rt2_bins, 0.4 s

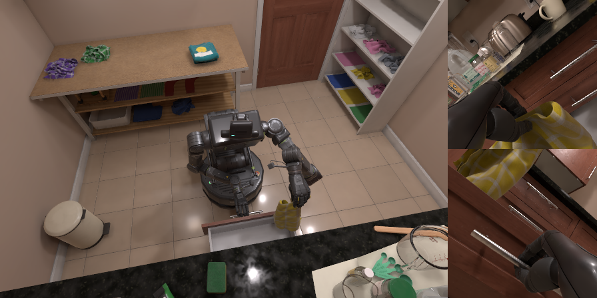R 490 -12 506, 81 1 -58, 58 1 81, 0, tips 15 44 122, 21 51 125, 5 47 122, -13 49 121, -28 57 108. L 606 172 857, 39 -1 -92, -92 3 -39, 0, tips 16 -38 125, 19 -53 126, 4 -53 125, -12 -46 121, -28 -49 109. Base. Camera 973 -188 1863, -59 8 -80, 19 98 -4

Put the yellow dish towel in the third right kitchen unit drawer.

0 116 129 128 128 130 127 255 127 131 125 128 128 128 128 128 128 128 128 128 128 128 128 141 106 141 128 128 127 255 128 128 128 128 128 128 128 128 128 128 128 128 128 128 128 128 128 128
